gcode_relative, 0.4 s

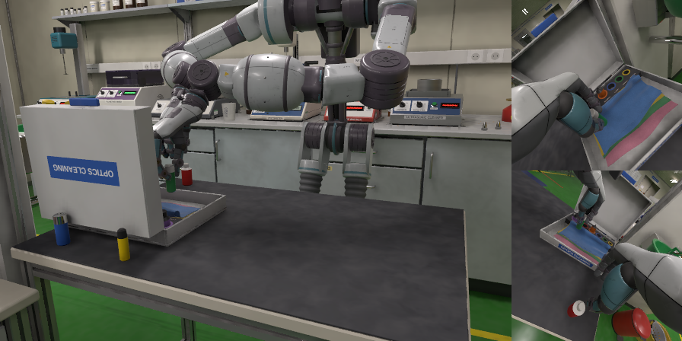R 455 -379 125, 1 -1 -100, 100 -1 1, 55, tips 21 21 153, 30 96 155, 6 96 155. L 689 -240 125, 4 -1 -100, -96 27 -4, 14, tips 22 -40 153, 30 -73 154, 5 -75 154. Base. Camera 1510 387 377, -88 -41 -25, -42 91 -3

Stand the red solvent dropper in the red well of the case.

T1 G91 G1 X-30.4 Y2.2 Z-10.2 A0.3 B-0.5 C0.0 S58.1
T1 M100 (thumb) -0.8 -2.4 0.0
T1 M100 (index) 0.0 2.3 1.0
T1 M100 (middle) 0.0 2.3 1.0
T2 G91 G1 X43.2 Y-59.4 Z-0.4 A0.0 B0.0 C0.0 S0.1
